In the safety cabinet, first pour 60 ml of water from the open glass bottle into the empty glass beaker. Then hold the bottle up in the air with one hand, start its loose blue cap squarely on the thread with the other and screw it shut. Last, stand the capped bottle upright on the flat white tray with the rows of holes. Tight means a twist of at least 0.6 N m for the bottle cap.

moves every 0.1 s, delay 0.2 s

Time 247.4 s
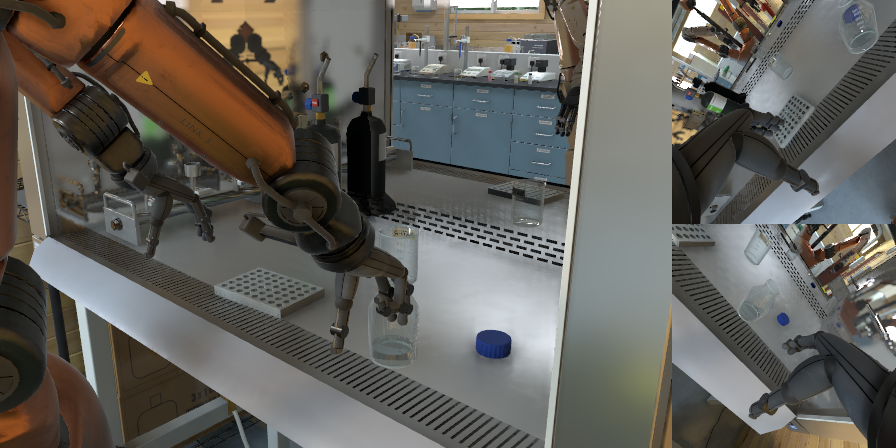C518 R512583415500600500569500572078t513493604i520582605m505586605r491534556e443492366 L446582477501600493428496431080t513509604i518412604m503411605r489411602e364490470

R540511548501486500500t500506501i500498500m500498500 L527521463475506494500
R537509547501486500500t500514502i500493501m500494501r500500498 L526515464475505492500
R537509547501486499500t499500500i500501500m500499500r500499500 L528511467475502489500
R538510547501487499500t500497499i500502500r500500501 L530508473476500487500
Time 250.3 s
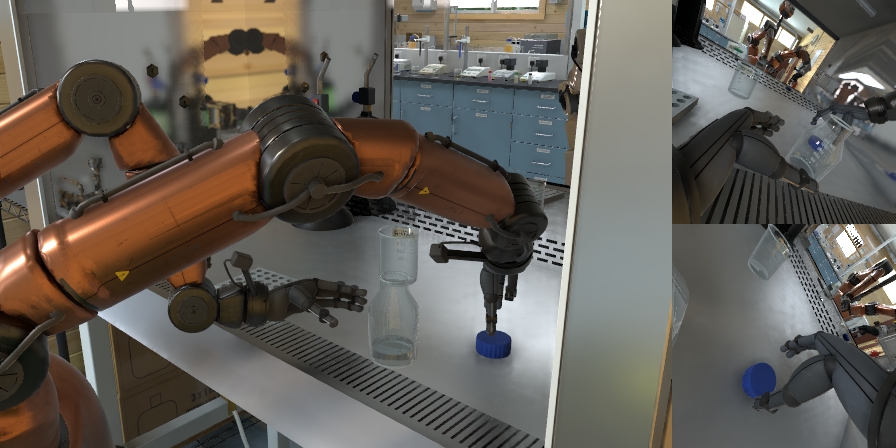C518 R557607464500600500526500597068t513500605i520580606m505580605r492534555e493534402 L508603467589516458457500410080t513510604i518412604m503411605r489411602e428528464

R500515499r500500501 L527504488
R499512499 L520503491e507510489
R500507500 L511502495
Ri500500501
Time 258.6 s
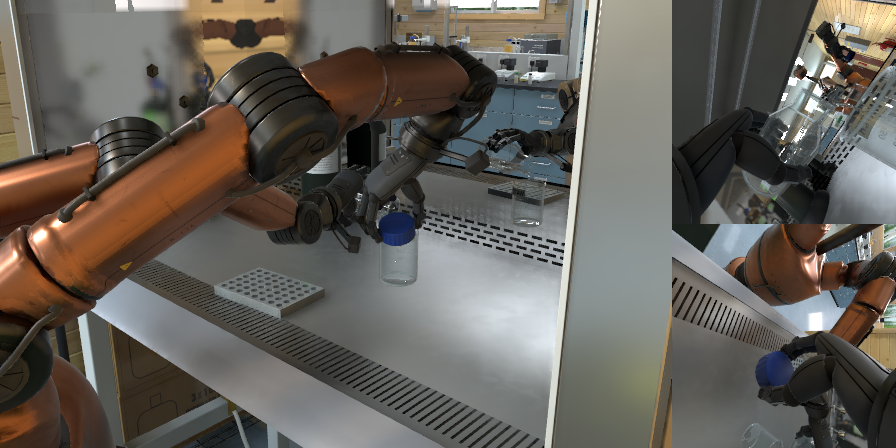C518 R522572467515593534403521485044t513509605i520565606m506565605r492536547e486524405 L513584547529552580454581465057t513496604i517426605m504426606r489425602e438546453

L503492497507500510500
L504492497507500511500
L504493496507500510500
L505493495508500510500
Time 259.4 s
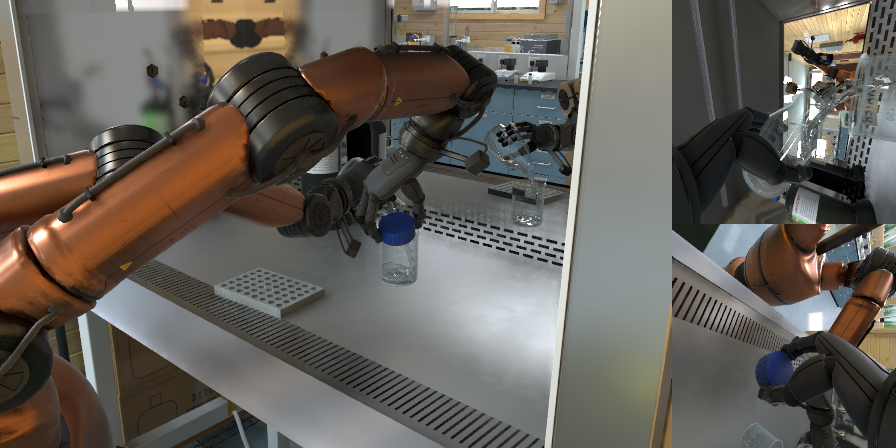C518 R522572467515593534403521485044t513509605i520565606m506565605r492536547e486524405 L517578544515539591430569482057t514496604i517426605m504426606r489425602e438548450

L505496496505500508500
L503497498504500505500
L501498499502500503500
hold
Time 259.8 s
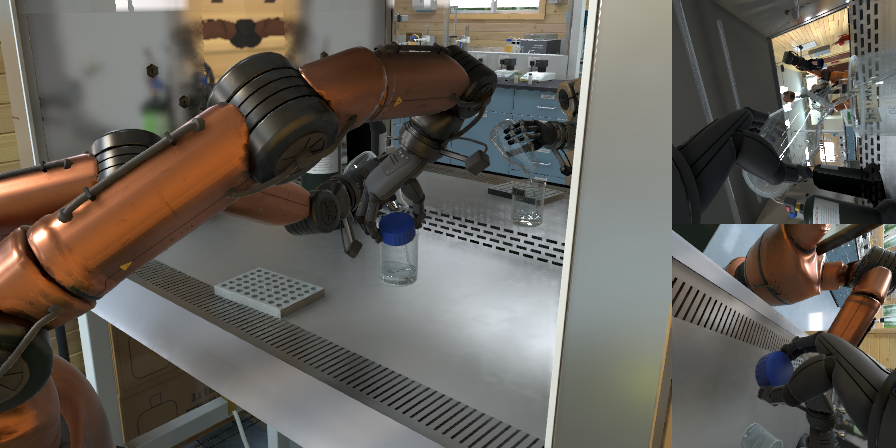C518 R522572467515593534403521485044t513509605i520565606m506565605r492536547e486524405 L519576543510531594421560489057t514496604i517426605m504426606r489425602e439549449

L498499500499500497500
L494503503494500490500
L489507507488500484500
L487510509485500480500e499496504
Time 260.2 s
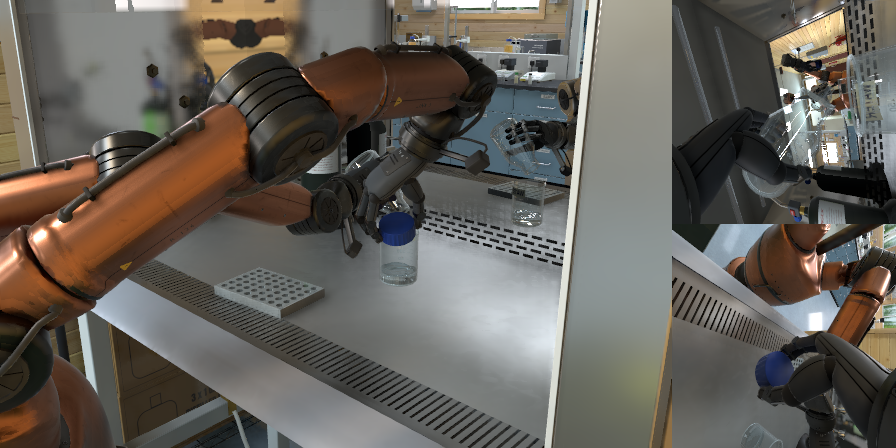C518 R522572467515593534403521485044t513509605i520565606m506565605r492536547e486524405 L519576543511532594422562488057t514496604i517426605m504426606r489425602e438548449

L487511508484500478500
L490512506484500477500
L492511505484500477500
L493510504484500478500
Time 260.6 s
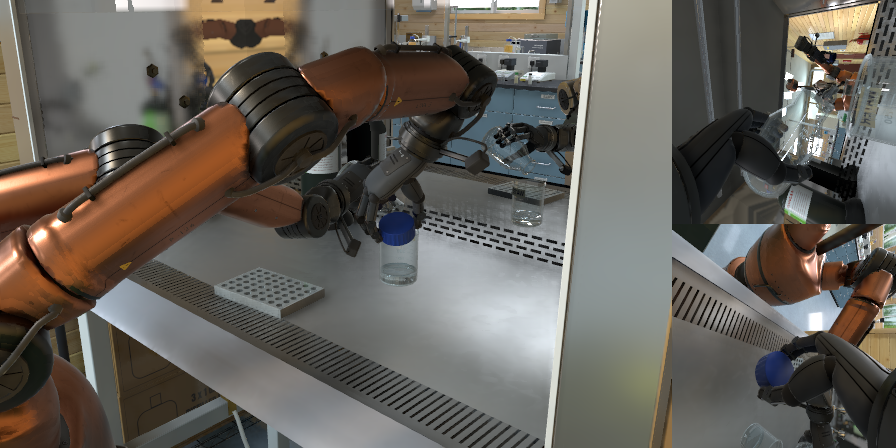C518 R522572467515593534403521485044t513509605i520565606m506565605r492536547e486524405 L514582546523548585443578472057t514496604i517426605m504426606r489425602e438546452

L495510503484500478500
L496509502484500477500
L496508502484500478500
L495507502485500479500e498497508
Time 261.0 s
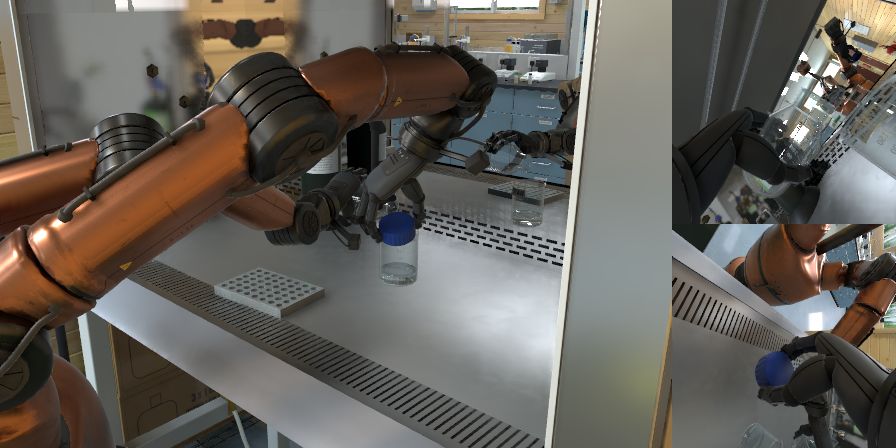C518 R522572467515593534403521485044t513509605i520565606m506565605r492536547e486524405 L513587547541556572471583452057t514496604i517426605m504426606r489425602e437544456

L494507501485502481500
L492504497485509487500
L487501494485516494500
L484500490486520500500
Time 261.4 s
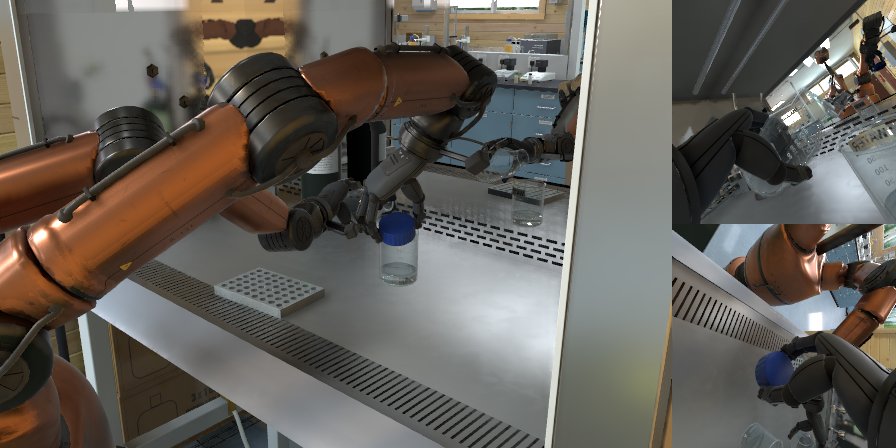C518 R522572467515593534403521485044t513509605i520565606m506565605r492536547e486524405 L511590547559557557493574433057t514496604i517426605m504426606r489425602e435540460

L484500488488523502500
L484499488488524503500
L485498489488524503500
L485498489489523503500
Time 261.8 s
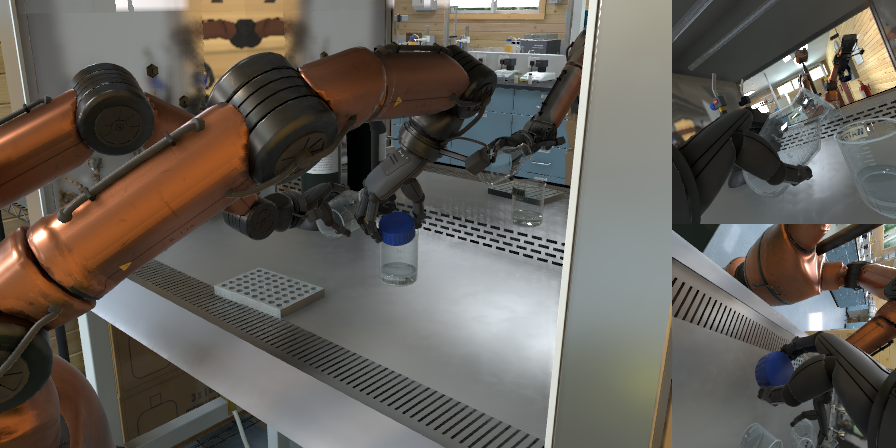C518 R522572467515593534403521485044t513509605i520565606m506565605r492536547e486524405 L505591543572565524471560426057t514496604i517426605m504426606r489425602e423525474

L485498489489524503500e466490536
L486497489489524503500
R497499502 L486498490489523503500
R484497513 L485498491490523503500
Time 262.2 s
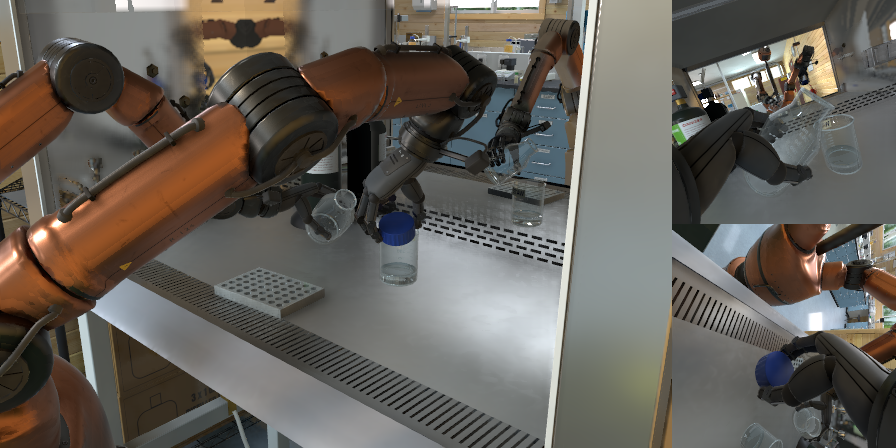C518 R522572467515593534403521485044t513509605i520565606m506565605r492536547e486524405 L499591537571569487443546432057t513496604i517426605m504426606r489425602e409520490

R471495526 L485498491489524503500
R465494532 L486499491489523503500
R464494533 L487500490489523503500
R465494532 L488500489489523503500
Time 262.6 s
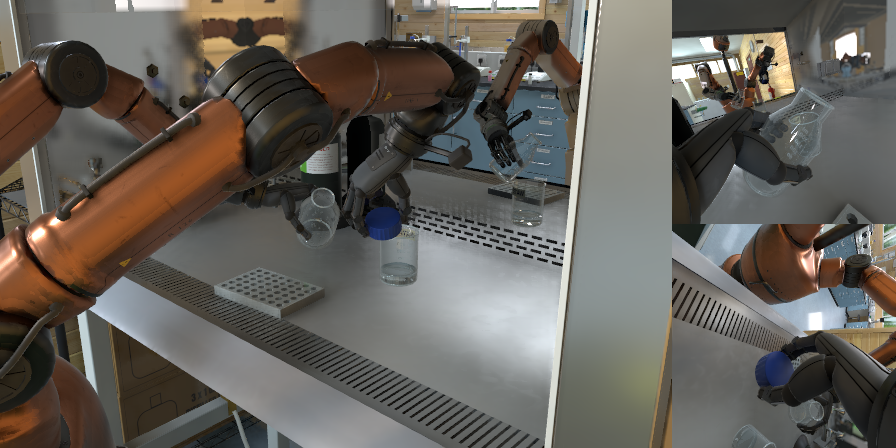C518 R514570475515593534403521485044t513509605i520565606m506565605r492536547e483522409 L492590531558567454420533449057t513496604i517426605m504426606r489425602e403524500

R465494531 L488500489489523503500
R464494532 L487501489489523503500
R464494532 L488500489489523503500
R465494532 L489500488489523503500
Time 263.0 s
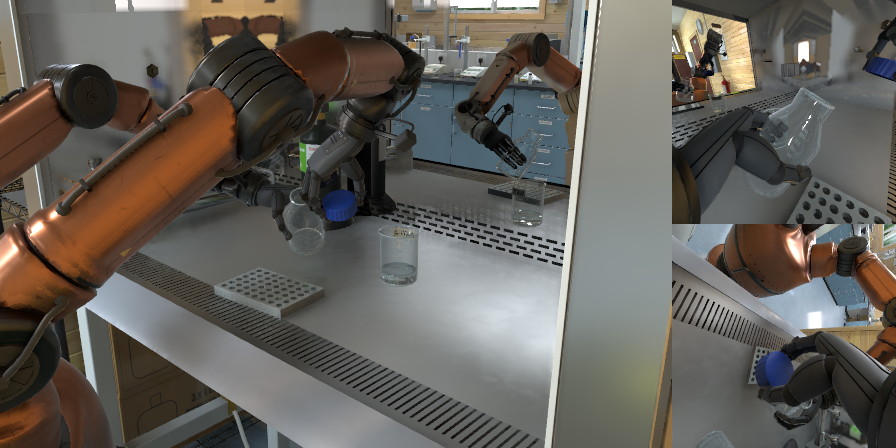C518 R499568489515593534403521485044t513509605i520565606m506565605r492536547e478520417 L486591525533560427406522475057t513496604i517426605m504426606r489425602e405535505

R465495532 L489500488490521503500
R466495531 L493500493493513502500
R468495529 L497499497
R477502523
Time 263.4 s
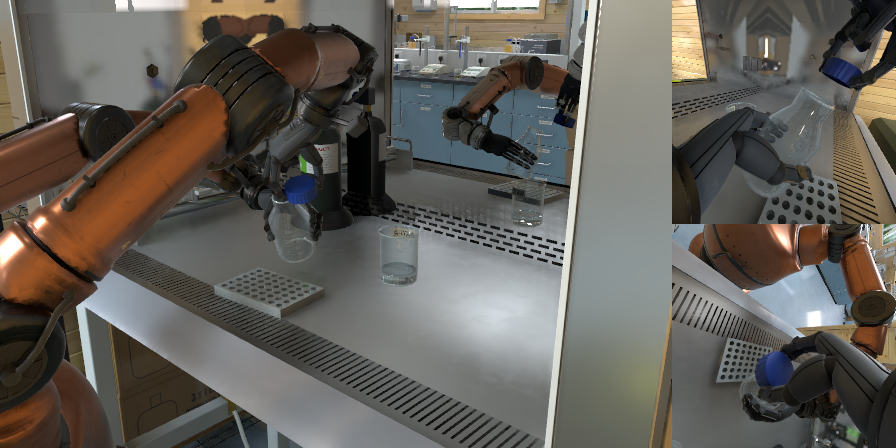C518 R484566504515593534403521485044t513509605i520565606m506564605r492536547e473522427 L480591520505549413401516503057t513496604i517426605m504426606r489425602e409549508

R487509516
R495508508
hold
hold
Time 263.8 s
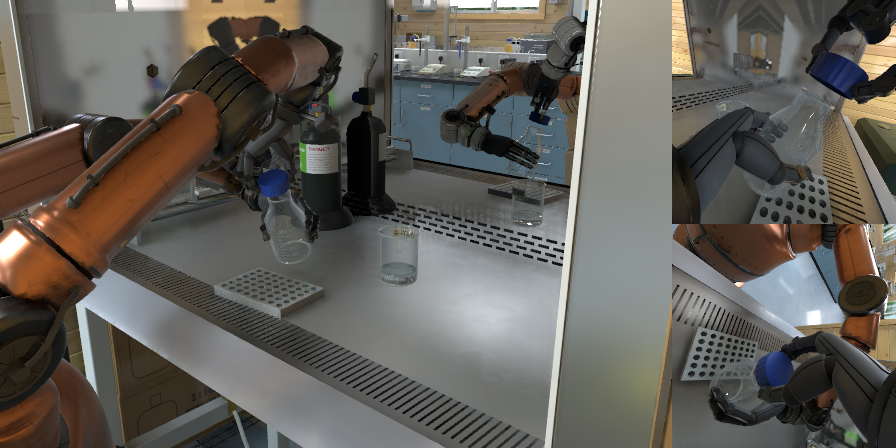C518 R476568514515593534403521485044t513509605i520565606m506564605r492536547e469525434 L480591520503547412401516505057t513496604i517426605m504426606r489425602e409549508

hold
hold
R500500500
R502500500499500500500
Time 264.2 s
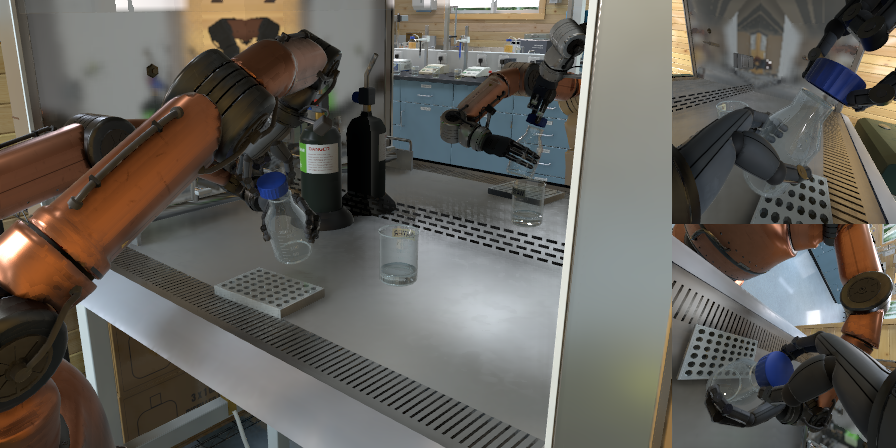C518 R476568514515593534403521485044t513509605i520565606m506564605r492536547e469525434 L480591520503547412401516505057t513496604i517426605m504426606r489425602e409549508

R504502500497501500500
R505505501497502500500
R504507502
R502507502
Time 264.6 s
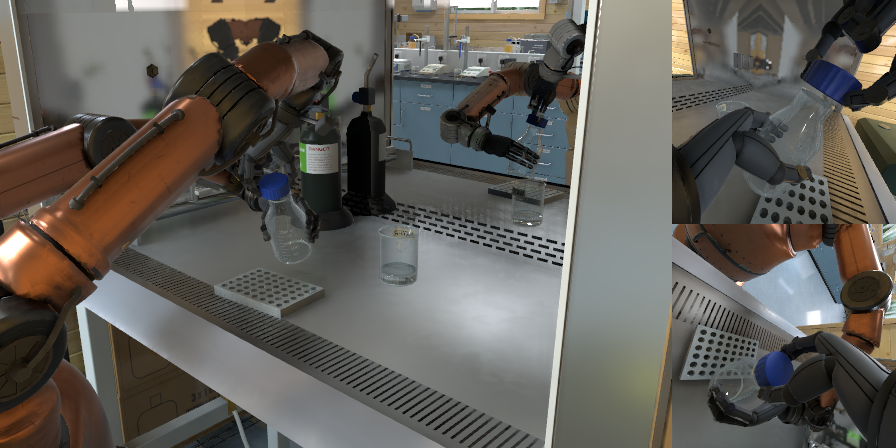C518 R477569514515594532403521486044t513509605i520565606m506564605r492536547e469527436 L480591520503547412401516505057t513496604i517426605m504426606r489425602e409549508

R501507502
R501507502
R501507502
R501505502
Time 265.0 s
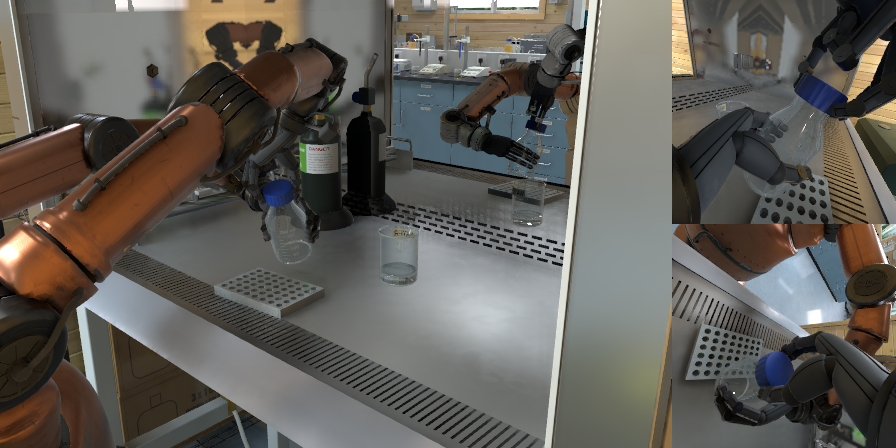C518 R478572515516594531403521486044t513509605i520565606m506564605r492536547e469529437 L480591520503547412401516505057t513496604i517426605m504426606r489425602e409549508

hold
Lm500513498
Lt503464494
hold
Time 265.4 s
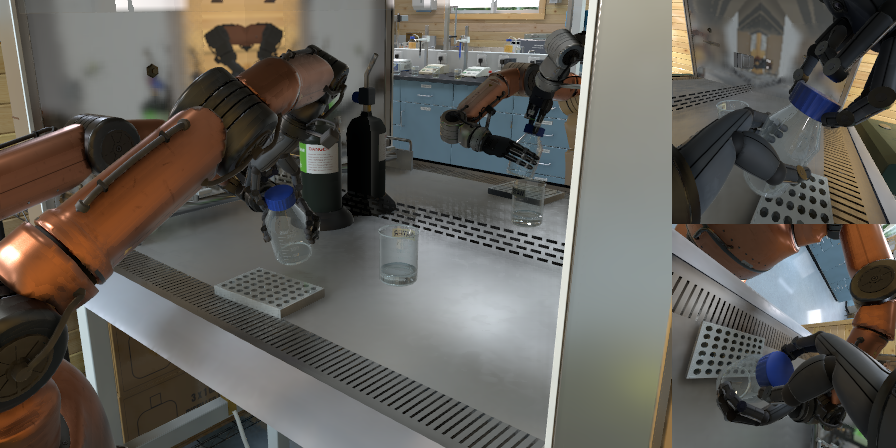C518 R478574516516594531403521486044t513509605i520565606m506564605r492536547e469530438 L480591520503547412401515504057t512496604i517426605m503426606r489424602e409550508

R500501499500504501500t501527494i498486497m499488496 L500498500500499499500
R499501500501511503500t502532492i498483496m499486495 L500498500500496498500
R499500500503519507500t503534491i498482496m499484495 L499498499499491496500
R499499500505527510500 L499498499498487495500
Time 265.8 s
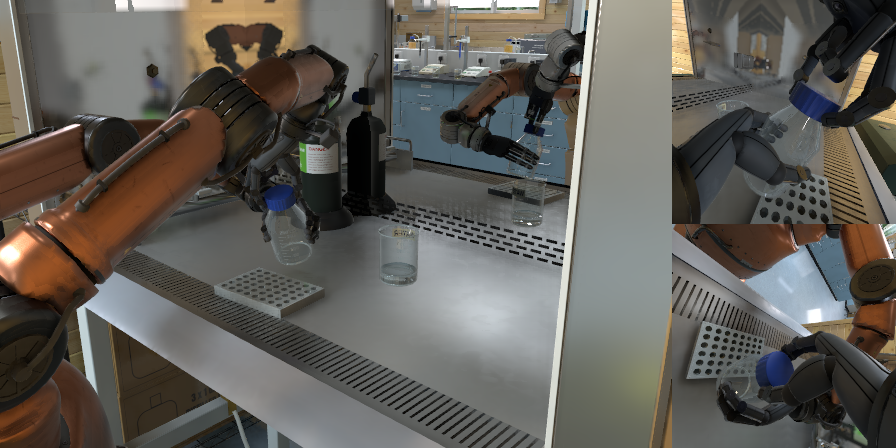C518 R478574516516594531402520491043t512509605i520565605m505564605r492536547e470528436 L480591520505547412401516503057t512496604i517426605m503426606r489424602e409548508

R499499500505532511500 L499498499498484495500t504464493
R499499500505534512500 L499498499498483494500
R499500501506534512500t503526495i498486498m500488497 L499499499498484494500
R499500501506534512500t504528494i498486497 L499499499498484495500
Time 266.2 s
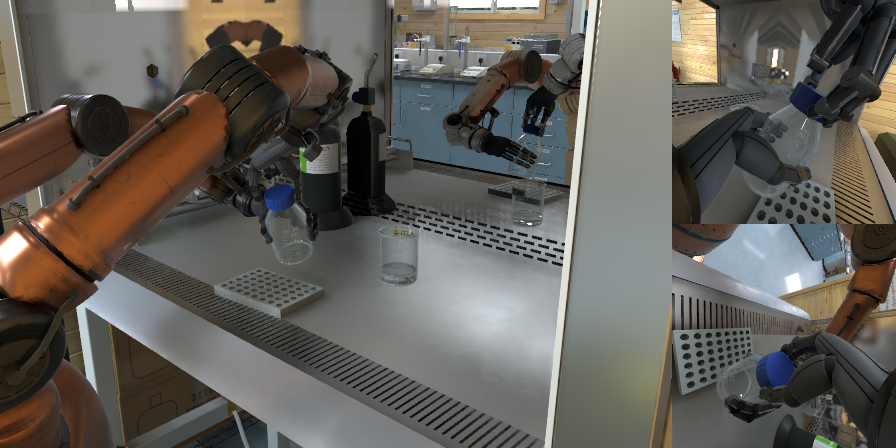C518 R478574516516594530406506533043t512509604i520564605m505564605r492536547e474520423 L481591520526543414404523482057t512496604i517426605m503426606r489424602e403537508

R500500501506533512500t504527495i498487497 L499499498498485495500
R500499501506533512500t504530494i498485497m500487496 L500499498497484494500
R500500501506533512500t504533492i498484496m500486495 L500498499497484494500
R499500501506534512500t504535491i498483496m500485495 L500499499498484495500
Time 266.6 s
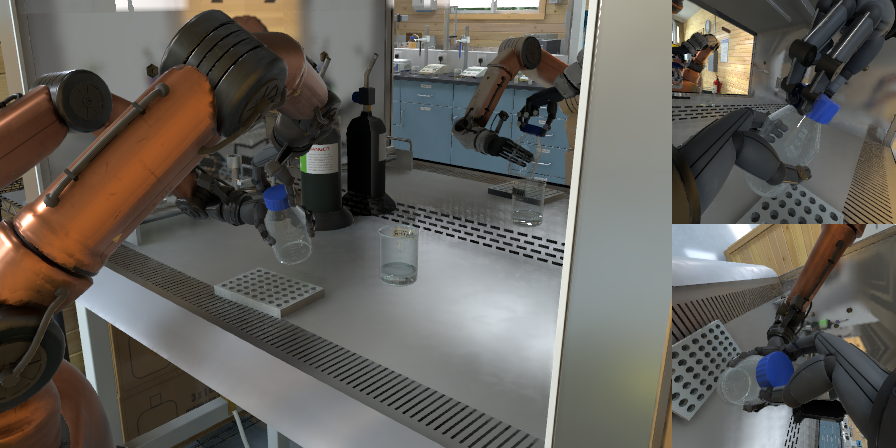C518 R479574516516594531435487574043t512509604i520564605m505564605r492536547e473512413 L481591521550536421414529459057t513495604i517426605m503426606r489424602e398531508

R499500501506533511500 L500499498498484495500e496492497
R499500502506533511500t504534491 L500498498497484495500
R499500502506534512500 L500498498497484494500
R499500501506533511500 L500498498498484494500
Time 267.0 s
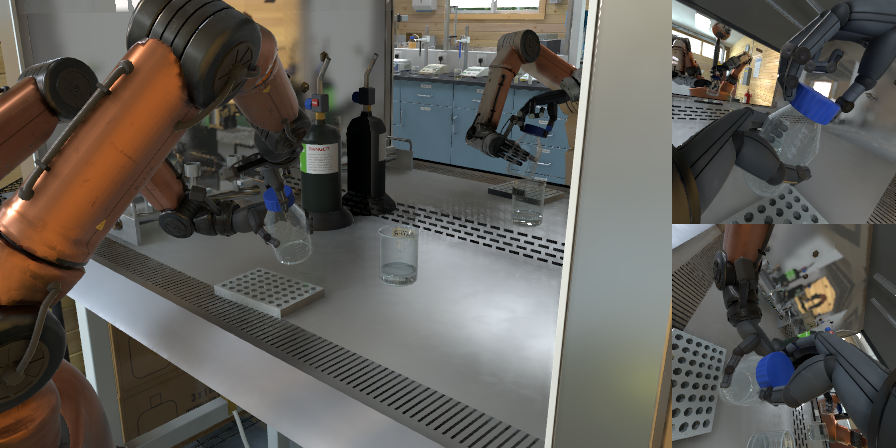C518 R479574516516594531483471594043t512509604i520564605m504563605r492536547e464504411 L481590521570529435429533438057t512495604i517426605m503426606r489424602e395528507

R499501501505533511500e462487516 L500499498498484494500t505465494m500514498
R500500501505534511500 L501498498498485494500
R501501501505534511500e463495519 L501498498497484494500
R500501502505534510500 L500498498497484494500
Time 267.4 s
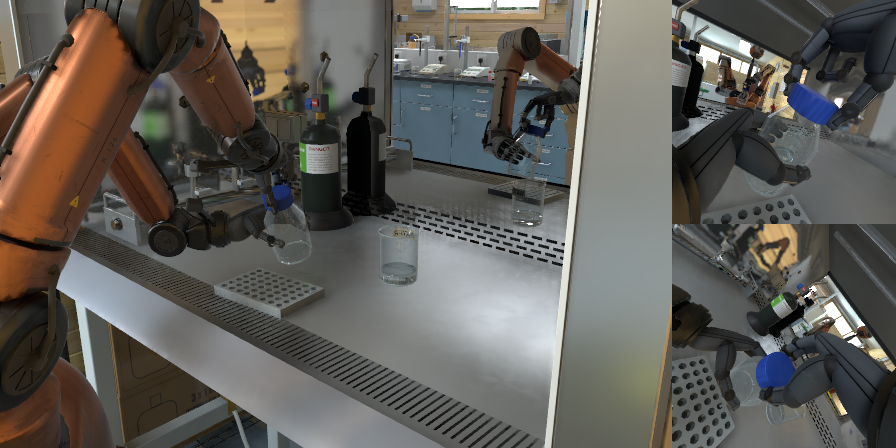C518 R479574516515594532536465586043t512509604i520564605m504564605r492536547e448498417 L482590521586520453449536422057t513495604i517426605m503426606r489424602e396528507

R500501501505530509500 L501498498498486495500
R499500501504523507500 L501498499499489496500
R499500502502515505500 L501498499500493497500
L500498499500496499500
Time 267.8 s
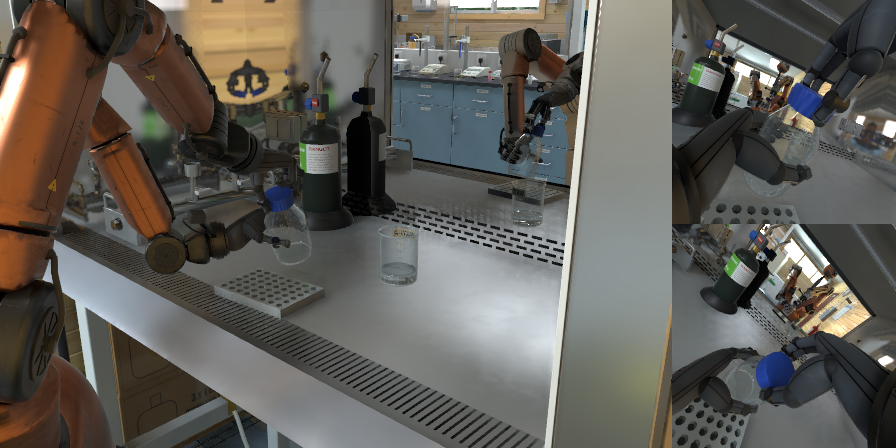C518 R479574516516593532576467557042t512509604i520564605m504564605r492536547e437498423 L482590522595512472470535411057t513495604i517426605m503426606r489425602e398529507

Rt506534492
R498500502
hold
hold
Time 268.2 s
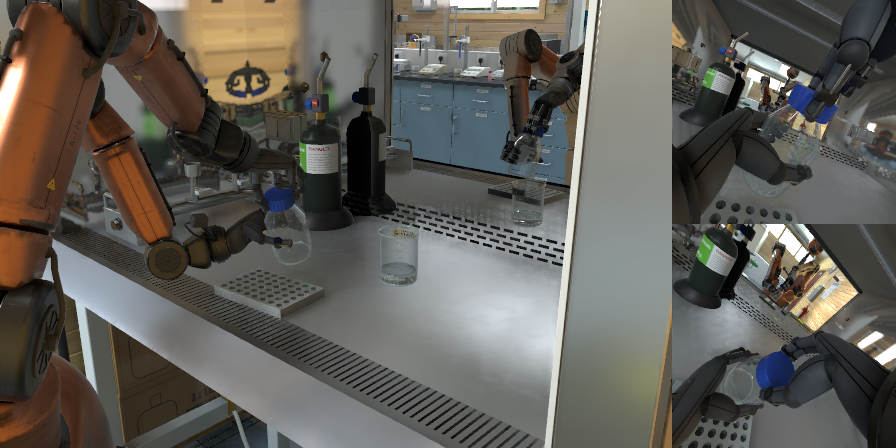C518 R480574516516593532582469549043t512509604i520564605m504563605r492536547e437498424 L482590522597510477475535410057t514495604i517426605m503426606r489425602e398529507

hold
hold
hold
hold
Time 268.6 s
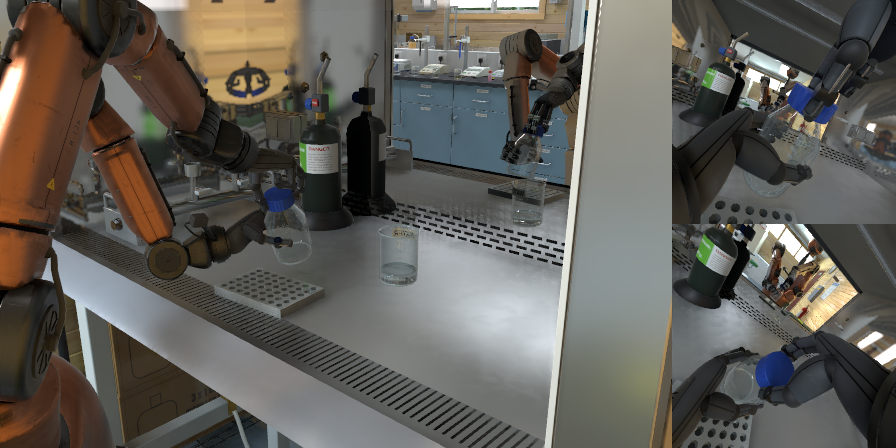C518 R480574516516593532582469549043t513509604i520564605m504563605r492536547e437498424 L482590522597510477475535410057t514495604i517426605m503426606r489425602e398529507

L500498499
hold
hold
Lt502465494i501519499m501513498r500505500
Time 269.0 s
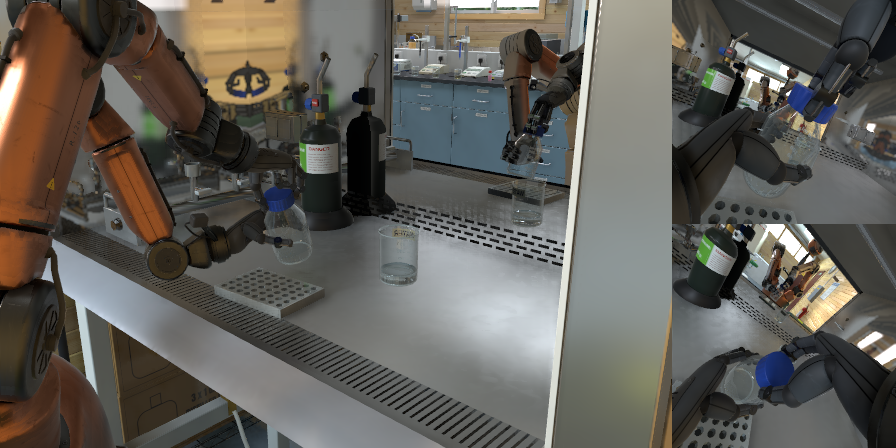C518 R480573516516593532582469549043t513509604i520564605m504563605r492536547e437498424 L482590522597510477475535410057t514495604i516426605m503426606r489425602e398529507

hold
hold
hold
hold
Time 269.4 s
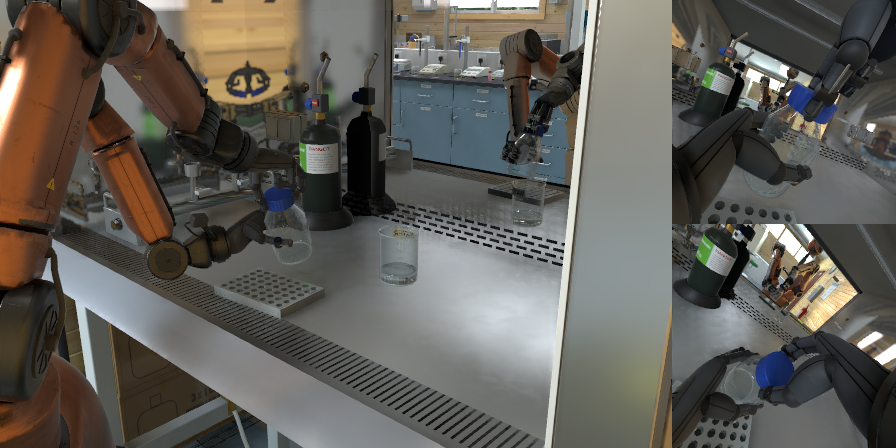C518 R480573516516593532582469549043t513509604i520564605m504563605r492536547e437498424 L482590522597510477475535410057t513495604i517426605m503426606r488425602e398529507

Rt503534491
hold
hold
hold
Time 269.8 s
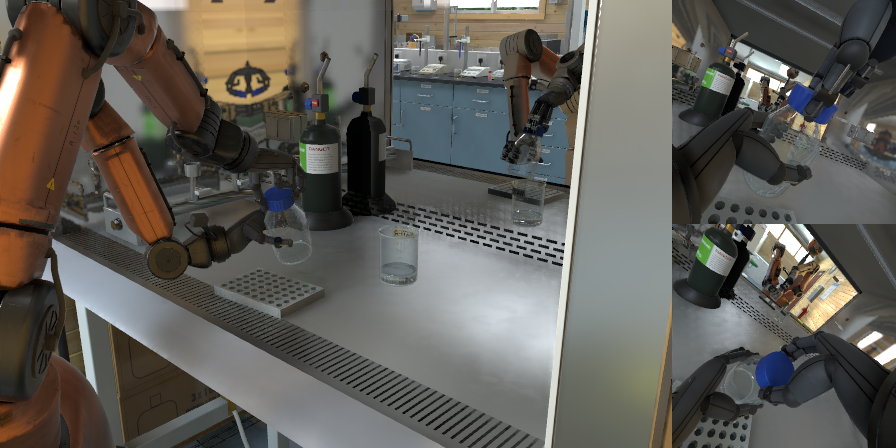C518 R480573516516593532582469549043t513509604i520564605m504563605r492536547e437498424 L482590522597510477475535410057t513495604i517426605m503426606r488425602e398529507

hold
hold
hold
hold
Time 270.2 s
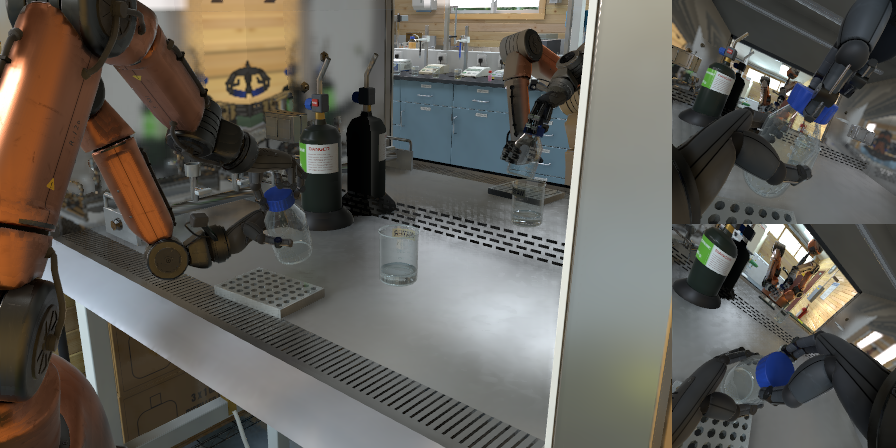C518 R480573516516593532582469549043t513509604i520564605m504563605r492536547e437498424 L482590522597510477475535410057t513495604i517426605m503426606r488425602e398529507

hold
hold
hold
hold
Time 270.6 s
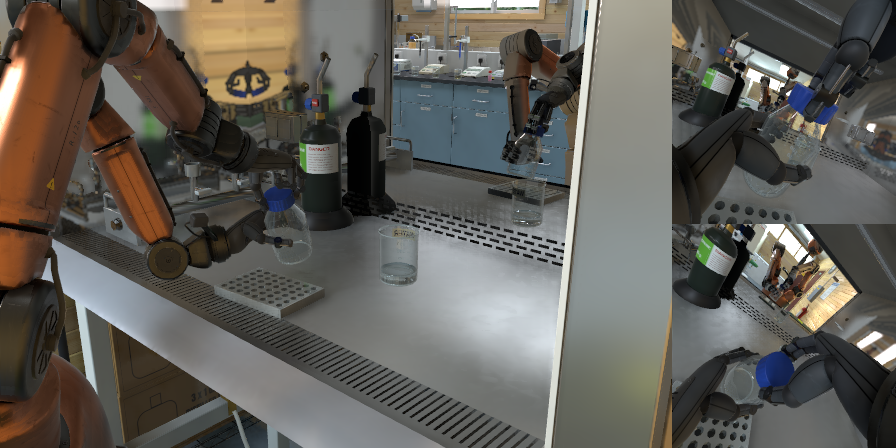C518 R480573516516593532582469548043t513509604i520564605m504563605r492536547e437498424 L482590522597510477475535410057t513495604i517426605m503426606r488425602e398529507

R499501502502510504500
R499501502504522507500
R498501503504525508500
R498501503504524508500
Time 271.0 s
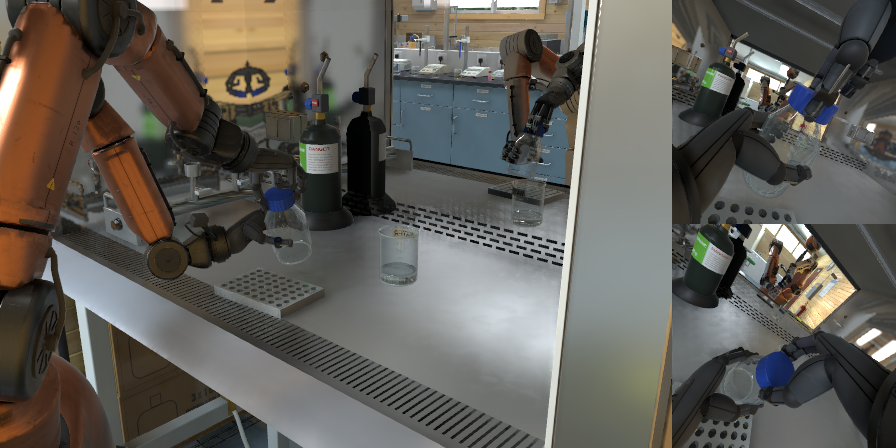C518 R480574515516593532588472538043t512509604i520564605m504563605r492536547e435499426 L482590522597510477475535410057t513495604i517426605m503426606r488425602e398529507

R499501502504522508500
R499501501503521508500
R499501502503520507500t511534492i497483496m500484495
R499501502503518506500
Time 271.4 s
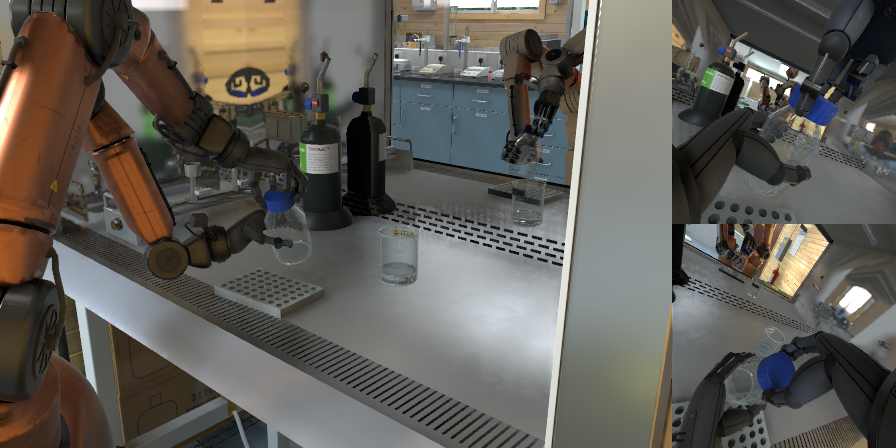C518 R480574515517593532598481503042t506510604i520564605m505564605r492536547e434503432 L482590522597510476474535410056t512495604i517426605m503426606r489425602e398529506

R499501502503517506500t516533492
R499501502503515506500t518534492i497483496 L500498500500499499500
R499501502502510504500
Rt520534492 Lt506467494
